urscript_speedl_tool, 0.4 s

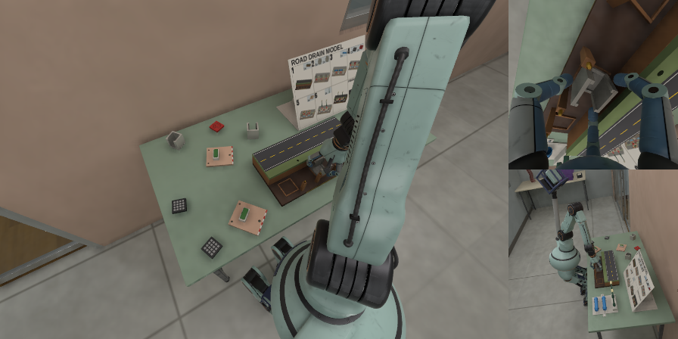R 259 643 443, -9 99 14, -51 -17 84, 69, tips 0 -42 146, 37 22 147, -37 21 147. Base. Camera 704, 0 84 55, 100 0 0

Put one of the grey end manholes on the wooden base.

speedl(in_tool([0.015, 0.056, -0.101, 0.02, -0.12, -0.24]), a=5)
rq_move(130)
set_thumb([0.000, 0.000, 0.000])
set_index([0.000, 0.000, 0.000])
set_middle([0.000, 0.000, 0.000])
set_base([0.000, 0.000, 0.000])
